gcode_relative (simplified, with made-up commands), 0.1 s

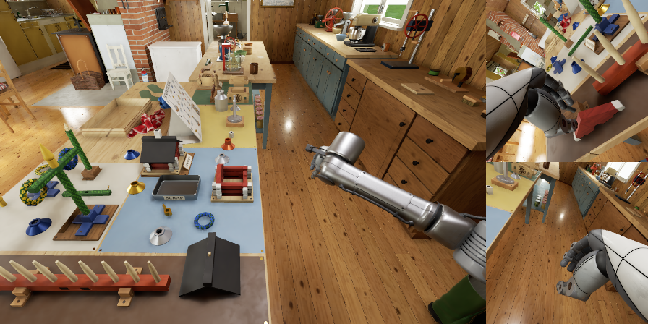R 756 -262 122, 12 17 -98, 93 -35 5, 28, tips 15 29 134, 26 72 135, 7 73 135, -11 44 71. L 358 745 93, 14 25 -96, -99 1 -14, 27, tips 15 -29 134, 25 -72 136, 7 -73 135, -11 -43 71. Base. Head 0 38. Camera 140 2 645, 79 0 -61, 0 -100 0

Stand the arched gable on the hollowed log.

T1 G91 G1 X0.0 Y0.0 Z0.0 A0.0 B0.0 C0.0 S27.8
T2 G91 G1 X0.4 Y-1.1 Z-8.6 A0.2 B0.0 C0.3 S27.4
